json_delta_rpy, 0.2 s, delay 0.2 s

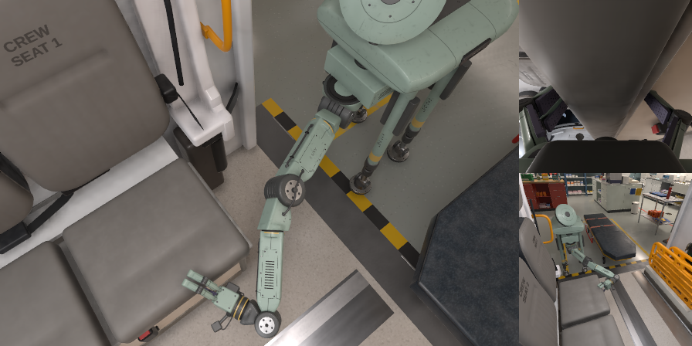R 923 160 449, 45 -89 1, 0 -1 -100, 120. Camera 869 437 1524, -26 -36 -90, -80 60 -1

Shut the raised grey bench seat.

{"arm": {"position": {"x": -14.2, "y": 25.5, "z": 2.6}}}
